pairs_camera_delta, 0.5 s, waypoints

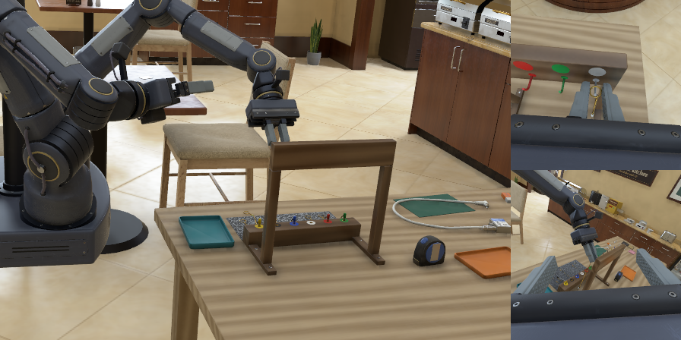R -134 -145 1401, 61 -15 77, 76 -16 -63, 110. L 57 -45 1641, 19 89 -42, -94 4 -34, 17. Camera 789, 9 -94 -34

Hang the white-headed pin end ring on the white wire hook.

R: position x=+0 y=+0 z=+0 rotation rx=+0.0 ry=+0.0 rz=-0.1 | L: position x=+0 y=+0 z=+0 grip=+13
